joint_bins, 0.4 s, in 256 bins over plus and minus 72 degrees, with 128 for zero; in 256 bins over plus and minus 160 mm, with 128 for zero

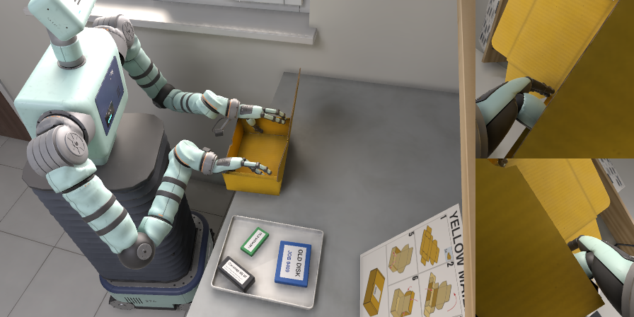R joints 31 30 -57 121 -5 -109 101, 476 -116 46, 62 -23 -75, 77 -3 64, 81, tips 20 -7 102, 12 80 106, 3 110 98. L joints 18 12 -29 116 -11 -65 50, 527 95 52, 63 6 -77, -77 18 -62, 81, tips 15 5 103, 18 -89 104, 4 -92 105. Torso joints 240. Base. Camera 568 -804 952, -12 64 -76, 99 7 -9

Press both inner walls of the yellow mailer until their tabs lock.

128 128 128 128 128 128 128 255 132 127 128 127 128 128 128 128 128 128 128 128 128 128 128 128 214 128 128 128 128 128 128 129 136 128 128 128 128 128
